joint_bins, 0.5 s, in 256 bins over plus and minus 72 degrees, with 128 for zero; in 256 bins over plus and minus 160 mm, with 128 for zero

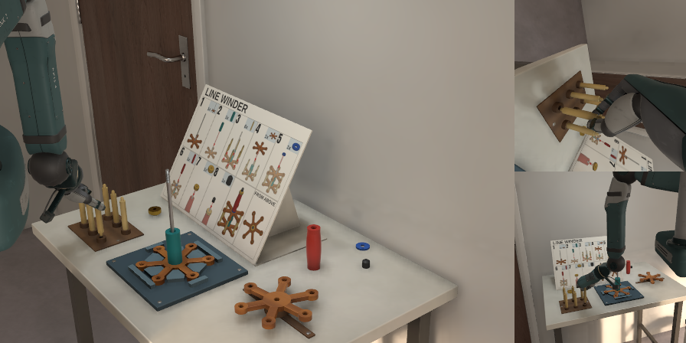R joints -68 66 114 -54 -57, 277 491 857, 64 24 -73, -35 94 0, 3, tips 15 30 125, 17 52 126, 6 44 69. Torso joints 786. Camera 184 -971 1538, 28 87 -40, 95 -31 -3

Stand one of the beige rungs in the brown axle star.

143 119 137 129 128 1 128 128 128 128 128 128 128 128 124 128
